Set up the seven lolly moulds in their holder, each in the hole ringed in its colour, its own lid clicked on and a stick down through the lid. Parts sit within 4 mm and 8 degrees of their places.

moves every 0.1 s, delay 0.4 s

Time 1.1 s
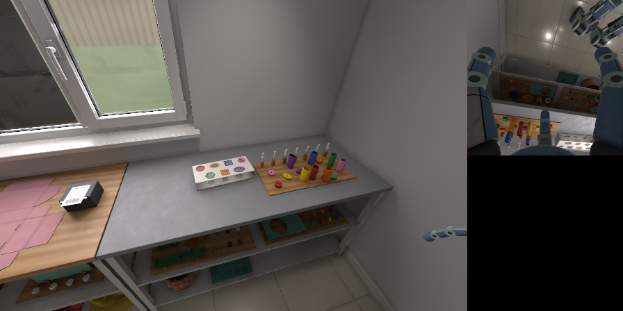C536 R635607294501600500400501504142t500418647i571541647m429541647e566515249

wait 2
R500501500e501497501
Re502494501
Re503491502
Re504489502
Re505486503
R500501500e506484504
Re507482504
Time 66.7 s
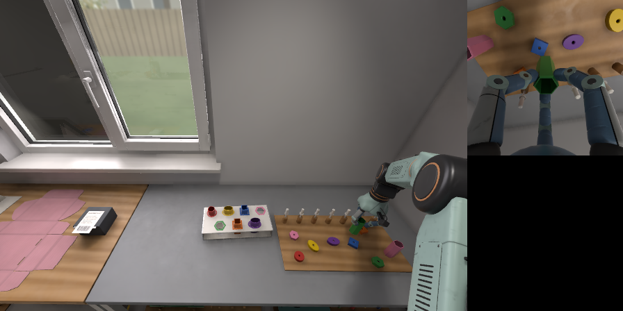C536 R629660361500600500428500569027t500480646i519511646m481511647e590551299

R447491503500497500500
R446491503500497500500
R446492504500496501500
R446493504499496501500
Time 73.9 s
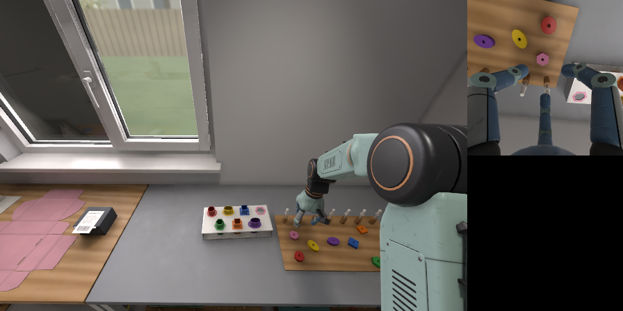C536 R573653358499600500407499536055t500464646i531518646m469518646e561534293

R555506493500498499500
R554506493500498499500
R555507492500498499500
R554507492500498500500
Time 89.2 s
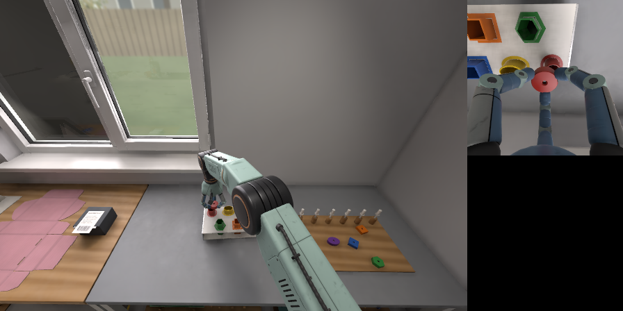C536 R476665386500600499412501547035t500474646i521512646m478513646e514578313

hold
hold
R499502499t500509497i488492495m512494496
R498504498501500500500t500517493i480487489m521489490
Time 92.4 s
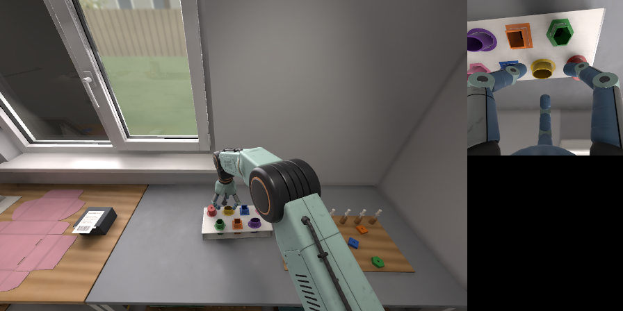C536 R495659382500600502416499554061t500462647i533519647m467519647e525559309

R552503488500507500500
R552505488500507500500
R553509487499506499500
R552513487499506499500
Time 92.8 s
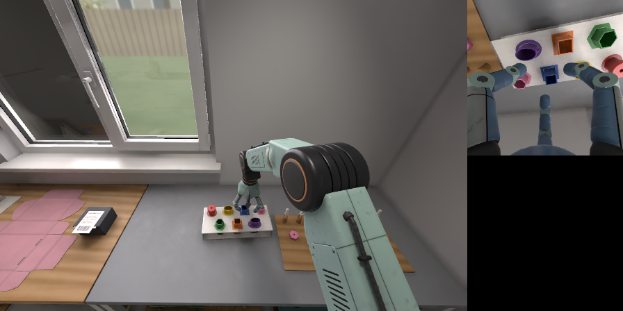C536 R519657377500600501421499562061t500462647i533519647m467519647e537548305

R550518488500507500500
R548523489500507500500
R543530490499507499500
R537536491499506499500
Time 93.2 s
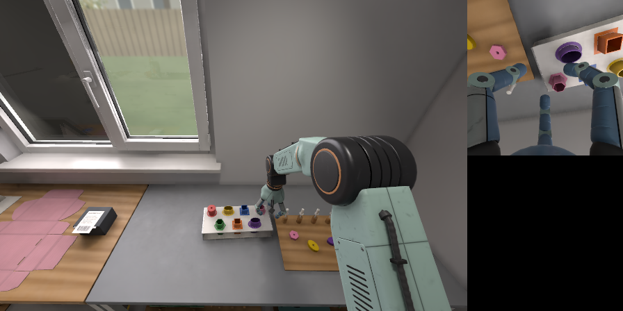C536 R542659372500600501428499569061t500462647i533519647m467519647e548543303

R526539494500504499500
R516537496500503500500
R507528498
R502517499
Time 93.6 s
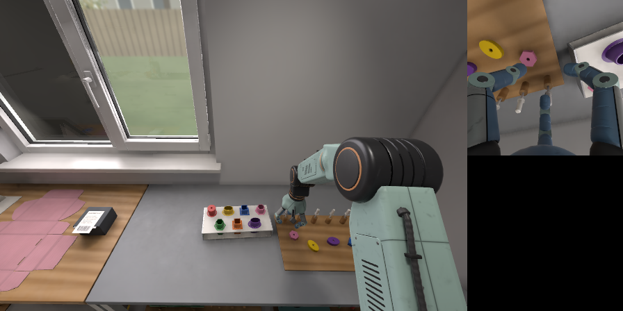C536 R563669367500600500436499576061t500462647i533519647m467519647e558546305

R500508500
hold
hold
hold
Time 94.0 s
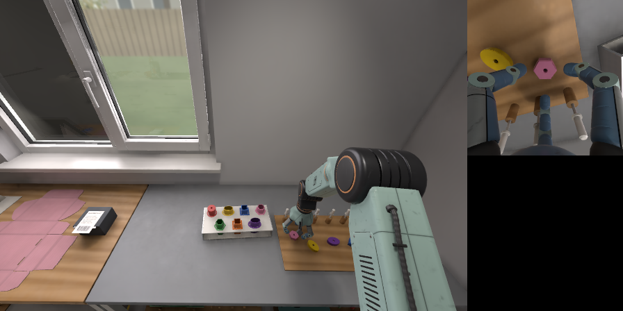C536 R571684365499600499439500579061t500462647i533519647m467519647e563555311

R500503500t500505500i495497500m504498500
R499507500
R499511500t500505500i495497500m504498500
R500512500t500505500i495497500m504498500
R500510500t500505500i495497500m504498500
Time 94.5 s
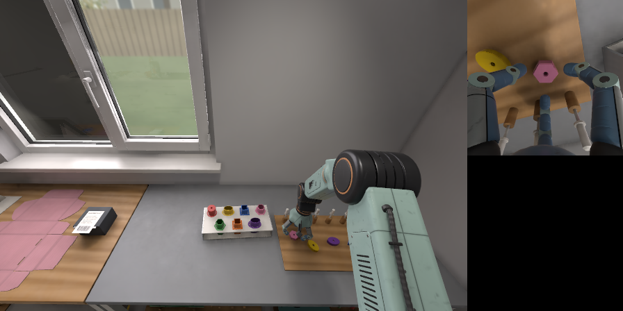C536 R571686365500600500439500579061t500462647i533519647m467519647e563556311

R500506500t500505500i495497500m504497500
R500503500t500505500i495497500m504497500
Rt500505500i495497500m504498500
Rt500505500i495497500m504498500
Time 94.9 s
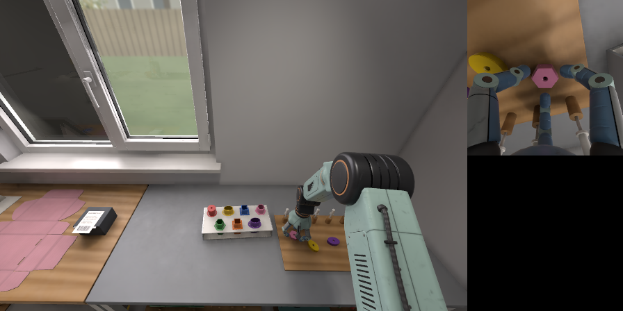C536 R571690365500600500439500579049t500468647i528516647m471517647e564559313

Rt500500499i499500500m505498500
Rt500503499i495497498m504498499
Rt500507497i491495495m508495496
Rt500507498i491495496m507496497
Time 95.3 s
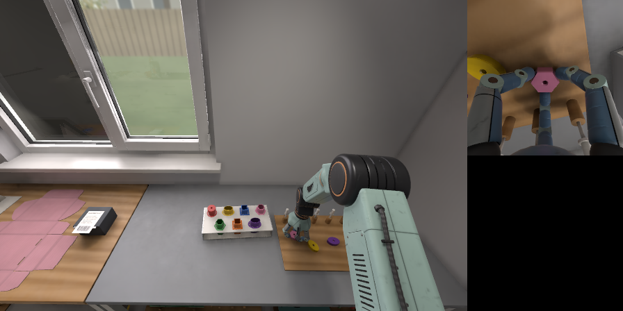C536 R571692365500600500439500579037t500474647i522512647m476514647e564560314

Rt500506498
R500499500i493496497
R500494500
R500487500
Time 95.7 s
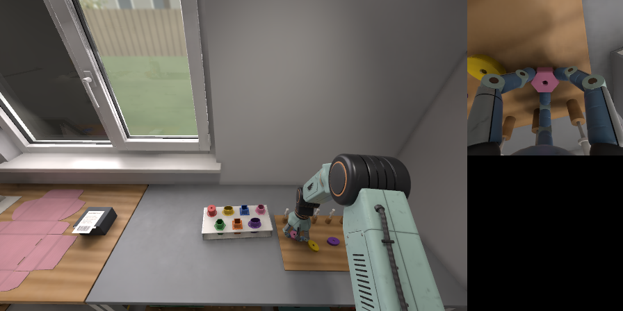C536 R571692365500600500439500579034t500475646i521512646m477513647e564560314

R499476500
R498466502500498500500
R492459506500494500500
R484456511500491500500
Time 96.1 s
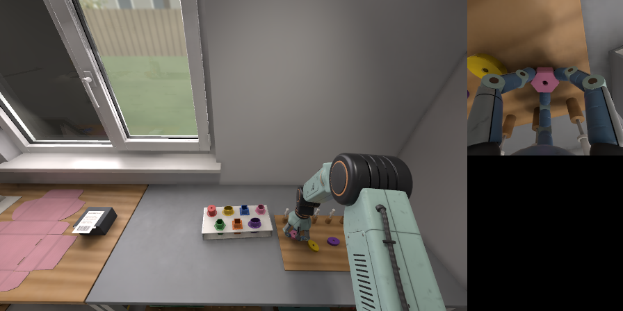C536 R571690365500600500439500579034t500475646i521512646m477513647e564559313

R475459517500489500500
R467467522500487500500t500507497i491494496m508495496
R462476527499487500500t500506498i492495497m507496497
R459485529499488500500i493495497
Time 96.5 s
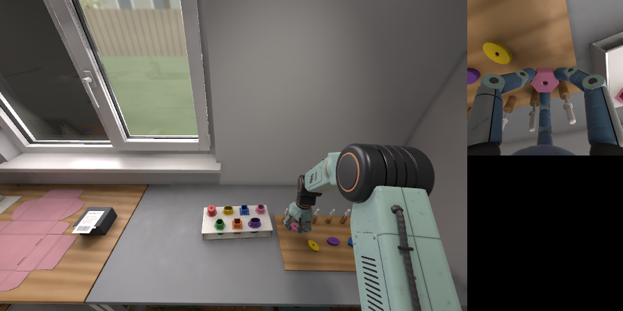C536 R568675367500600500435499576034t500475646i521512646m477513647e562550308

R457493530500488500500i492495497m508496497
R458501528500487500500i493496497m507496497
R464510524500489500500i492495497m508496497
R473516519501493500500t500507497i491494496m509495496
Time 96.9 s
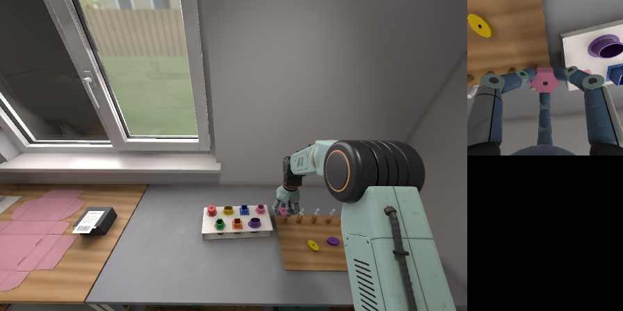C536 R554662376500600500422500562034t500475646i521512646m477513646e555547306

R484516511501497501500t500507498i492495497m507496497
R493513505501499501500t500506498i493496497m506496498
hold
R500502500
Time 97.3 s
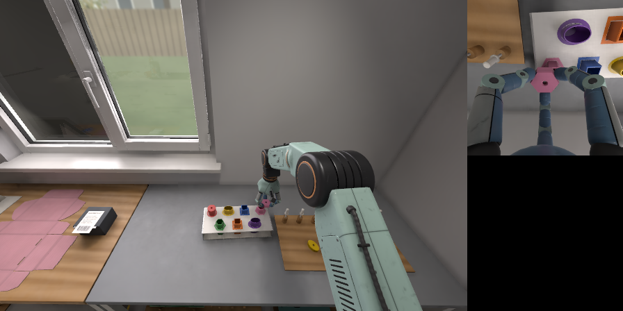C536 R537663387501600499412501548034t500475646i521512646m478513646e546557312

hold
hold
R501504501500499500500t500507497i491494496m509495496
R501507502500499499500t500513495i485490493m516491493
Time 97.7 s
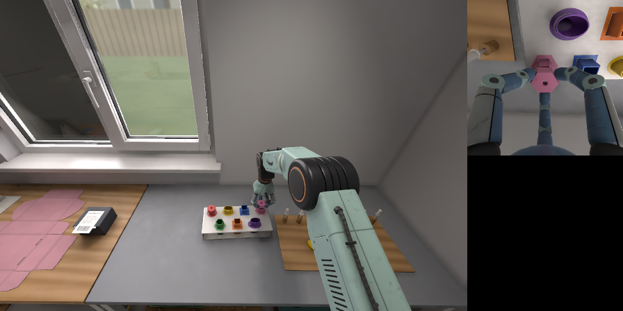C536 R534667390500600500412500547034t500475646i521512646m477513646e543562315

R500508502500499499500t500517493i480488489m520488490
R500507501
R500507500i479488489
R500506500i480488489
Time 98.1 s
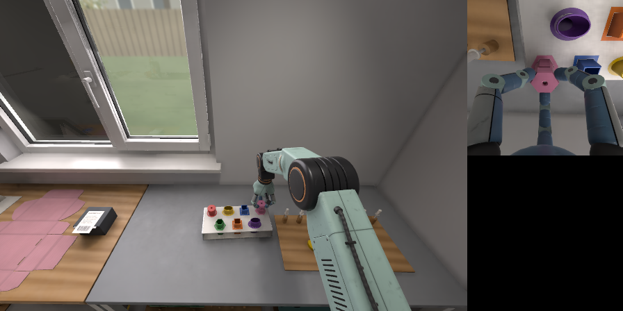C536 R534669390500600500411500546034t500476646i521512646m477513646e544562315

R500506500
R500506500
R500506500
R500507500t500517492i479487488m521488489
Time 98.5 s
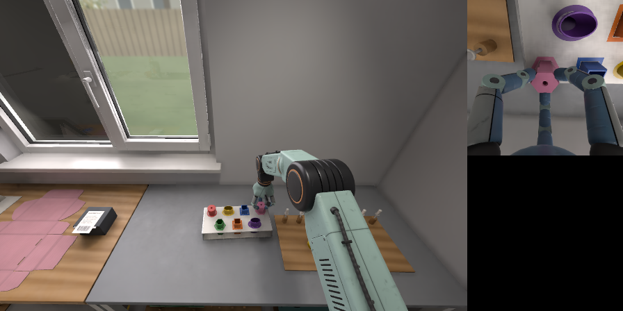C536 R534672390501600500411501545032t500476646i520511646m478512646e543565316

R500508500t500520491i476486487m524486487
R500510500t500522489i474484484m526485484
Rt500523489i472484483m527484484
Ri472484482m527485484
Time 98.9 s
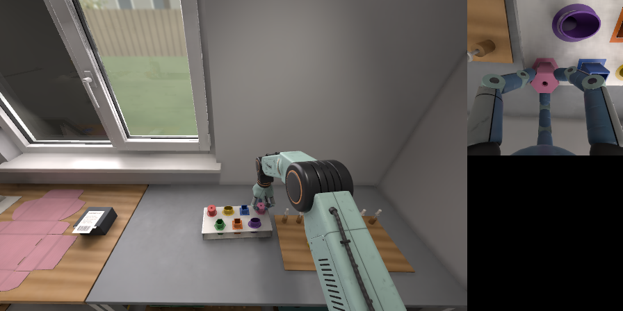C536 R534673391501600501411501545032t500476646i520511646m478512646e543566317

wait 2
R500506500t500512495i485491493m515492494
R500503500t500501500i500500501m501500500
R500500500t500498500i501501500m498501500
R500497500t500496500i503502500m497502500
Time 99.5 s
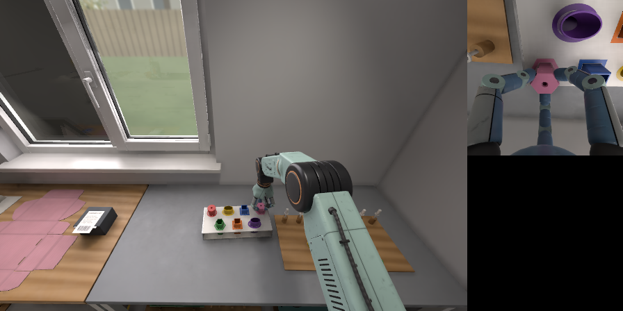C536 R534674391501600501411501545031t500477646i520511645m479512645e543566318

R501492499t500490500i510506500m491505500
R504486497t500484500i515509500m486508500
R512480492t500488500i511507500m490505500
R521477486t500494500m495503500
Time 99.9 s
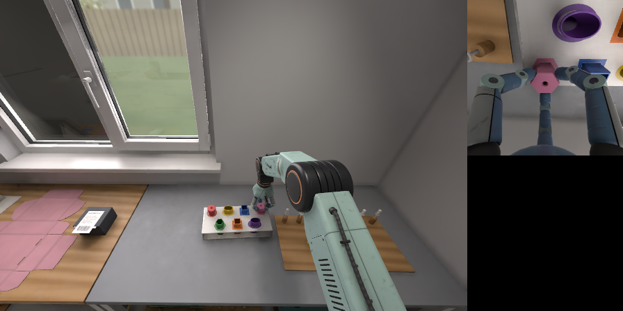C536 R534673390501600500411501545036t500474646i522512646m477514646e543566317

R532478478
R541484472500501500500
R545492469
R545498469499501500500
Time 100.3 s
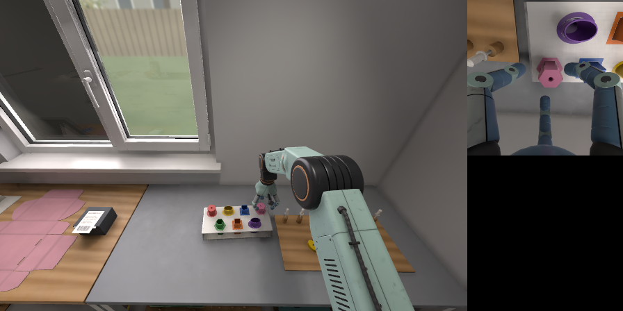C536 R536668389501600500411501545064t500460646i534520646m465520646e545561314

R545503469
R544507470499501500500
R544513470
R542519471
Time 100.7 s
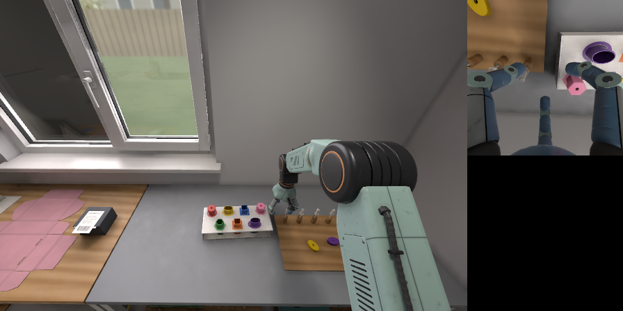C536 R555661376501600501411500546066t500459646i536521646m465521646e553548307

R539526473500501500500
R534532476
R525536482
R516535489
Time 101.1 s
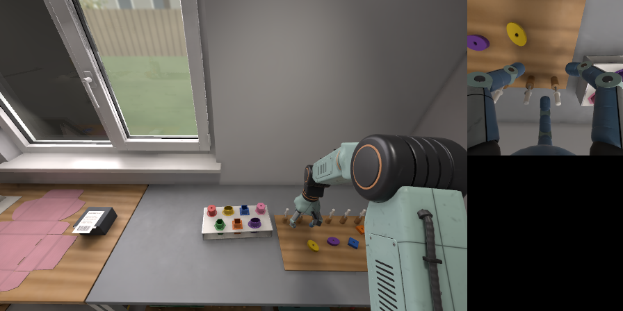C536 R574665363500600500412500547066t500459646i536521646m465521646e563542302

R508527494
R503517498
R500508499
R500503500
